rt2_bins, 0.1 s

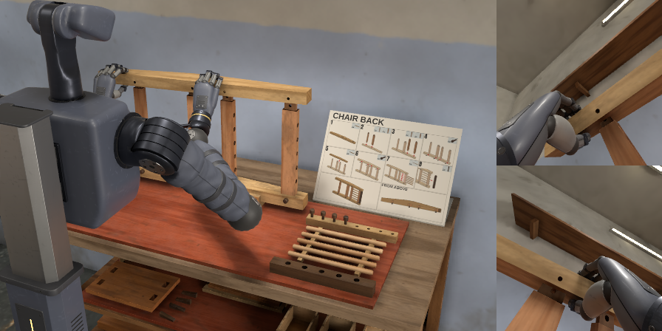R 639 -42 388, 98 19 -1, 1 -1 100, 31, tips 15 22 124, 21 67 125, 4 69 125, -13 69 121, -27 70 109. L 627 261 379, 100 2 3, 3 0 -100, 31, tips 16 -22 124, 21 -68 126, 4 -68 126, -13 -68 122, -27 -68 109. Base. Camera -985 -917 1000, 82 38 -43, 41 -91 -1

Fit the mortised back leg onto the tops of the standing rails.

0 128 128 129 129 128 128 212 128 128 128 128 128 128 128 128 128 128 128 128 128 128 128 128 128 130 129 128 128 213 128 128 128 128 128 128 128 128 128 128 128 128 128 128 128 128 128 128
